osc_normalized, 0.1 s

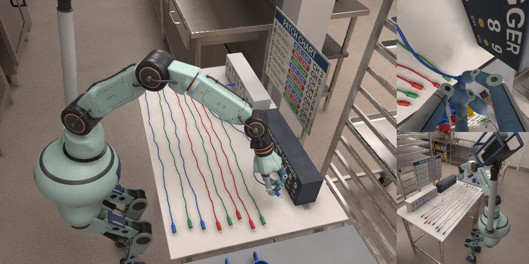R 556 -405 90, 22 -38 -90, 44 -78 44, 17, tips 0 28 101, 10 1 142, -11 2 143. Base. Camera 131 -1050 1037, 18 71 -68, 97 -24 0

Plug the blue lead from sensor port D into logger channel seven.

[-0.001, 0.037, -0.001, -0.001, 0.000, 0.119, 0.97, 0.000, 0.000, 0.000, 0.000, 0.000, 0.000, 0.000, 0.000, 0.000, 0.000, 0.000, 0.000]
